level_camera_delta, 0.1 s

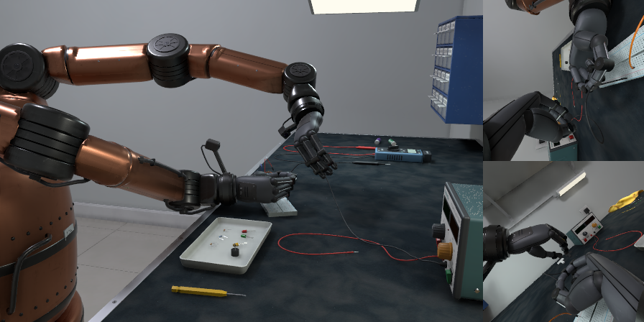R 100 242 855, 84 -6 55, 55 -1 -84, 0, tips 16 33 90, 17 42 91, 6 38 52, -8 36 47. L 153 216 799, 51 78 -37, 51 8 85, 4, tips 13 -31 104, 18 -48 105, 3 -48 105, -11 -48 102. Camera 301, 0 24 97, 100 1 0

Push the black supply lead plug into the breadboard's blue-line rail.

R500502500499500501500t501507496i501493495m500500501r500500500 L500500500500500500501t500501500i500500500m500500500r500499500
